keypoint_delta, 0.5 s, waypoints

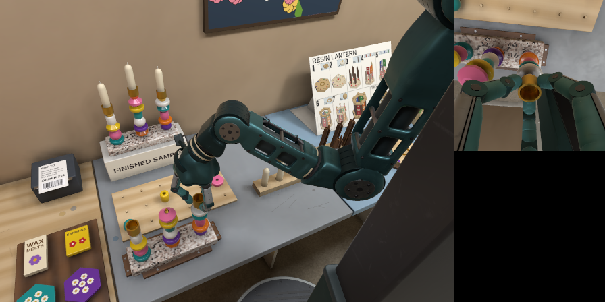R -50 558 431, 1 100 0, 100 -1 1, 24, tips 0 -20 152, 18 10 152, -18 11 152. Base. Camera 730, 2 68 73, 100 -3 0

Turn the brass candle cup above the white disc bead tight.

R499500499502500477502499527t500497500i504502501m497502500 B500500501
